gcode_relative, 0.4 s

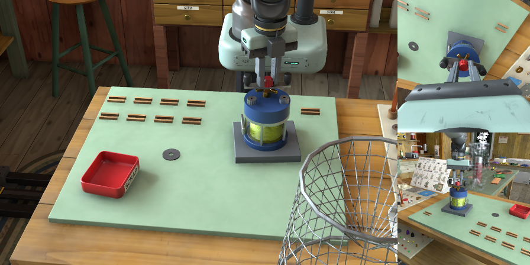R 576 56 184, 0 0 -100, -45 89 0, 22. Base. Camera 1685 81 855, -79 -13 -59, -14 99 -3

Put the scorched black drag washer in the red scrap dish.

G91 G1 X0.0 Y0.0 Z0.0 A0.0 B0.0 C0.0 S37.4
